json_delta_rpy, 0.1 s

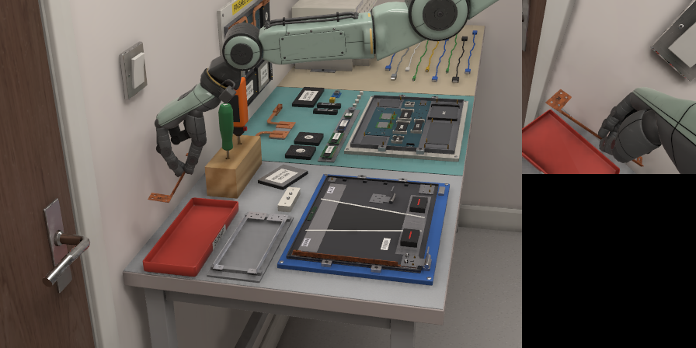R 865 -162 142, 1 -1 -100, 95 -31 1, 0, tips 20 48 148, 31 64 150, 9 65 150, -13 52 67. Base. Camera 883 1237 753, -11 -90 -42, -99 14 -5

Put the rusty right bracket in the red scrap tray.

{"arm": {"position": {"x": 0.8, "y": -0.3, "z": -8.3}}}
